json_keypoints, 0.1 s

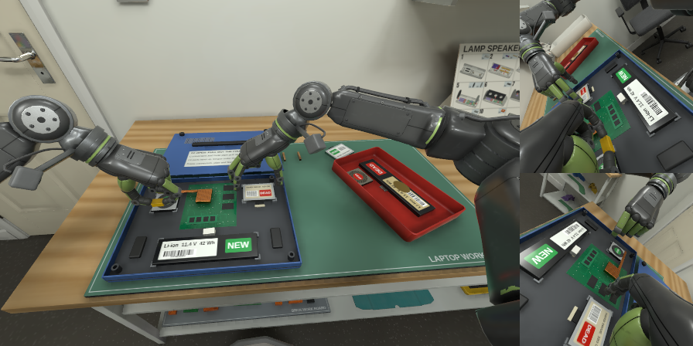R 455 -49 842, 0 0 -100, 5 100 0, 88, tips 15 -4 124, 23 98 125, 7 98 126, -10 41 66, -22 39 59. L 409 165 854, 1 -1 -100, 4 100 -1, 10, tips 18 -29 107, 18 -63 109, 6 -45 63, -10 -43 55, -22 -42 50. Base. Head -7 43. Camera 104 -9 1205, 72 -9 -68, -12 -99 0
{"right": {"points": [455.4, -48.5, 962.2, 452.9, -102.4, 842.3, 458.0, 5.1, 842.1], "thumb": [15.4, -4.5, 124.4], "index": [23.5, 98.0, 125.5], "middle": [6.6, 98.2, 125.7], "ring": [-10.3, 40.7, 65.7], "little": [-21.7, 39.4, 59.4]}, "left": {"points": [407.5, 166.9, 973.6, 409.2, 180.4, 853.5, 407.8, 150.3, 853.8], "thumb": [17.7, -29.1, 106.9], "index": [18.1, -63.5, 108.5], "middle": [6.3, -44.9, 62.9], "ring": [-10.0, -43.2, 55.3], "little": [-22.2, -41.5, 50.4]}, "base": [0.0, 0.0, 0.000], "head": [-0.124, 0.751]}

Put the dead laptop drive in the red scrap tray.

{"right": {"points": [455.6, -48.5, 962.2, 453.5, -102.5, 842.2, 458.8, 5.3, 842.2], "index": [23.5, 97.9, 125.5], "middle": [6.5, 98.6, 125.8], "ring": [-10.3, 40.7, 65.5], "little": [-21.2, 39.2, 59.4]}, "left": {"points": [406.2, 196.1, 973.6, 407.2, 204.8, 853.5, 406.3, 184.9, 853.7], "thumb": [17.7, -37.7, 102.3], "index": [19.7, -53.0, 103.1], "middle": [6.3, -44.9, 62.8], "ring": [-10.2, -43.0, 55.4], "little": [-21.7, -41.5, 50.9]}}
